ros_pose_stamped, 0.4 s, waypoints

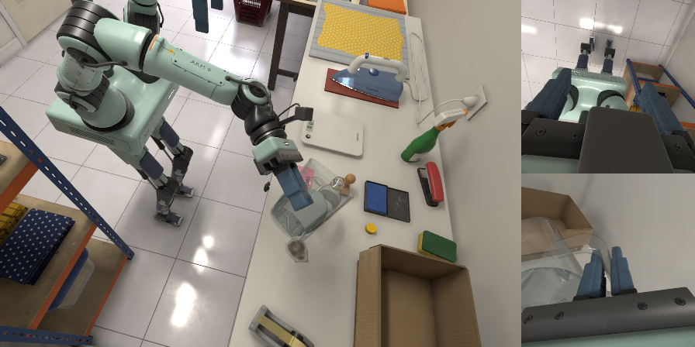R 590 -415 316, 64 -72 -26, -44 -62 65, 13. L 294 -48 406, 0 0 -100, 0 -100 0, 94. Camera 526 -671 769, -4 54 -84, 97 23 10
right_pose: {position: {x: 0.5897, y: -0.4149, z: 0.3164}, orientation: {x: 0.791, y: -0.045, z: 0.430, w: 0.433}}
right_gripper: {position: 0.0129}
left_pose: {position: {x: 0.2940, y: -0.0476, z: 0.4060}, orientation: {x: 1.000, y: 0.000, z: 0.000, w: 0.000}}
left_gripper: {position: 0.0940}

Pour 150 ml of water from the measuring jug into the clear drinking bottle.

right_pose: {position: {x: 0.5915, y: -0.4120, z: 0.3185}, orientation: {x: 0.788, y: -0.039, z: 0.427, w: 0.442}}
right_gripper: {position: 0.0000}
left_pose: {position: {x: 0.2936, y: -0.0473, z: 0.4061}, orientation: {x: 1.000, y: 0.000, z: 0.000, w: 0.000}}
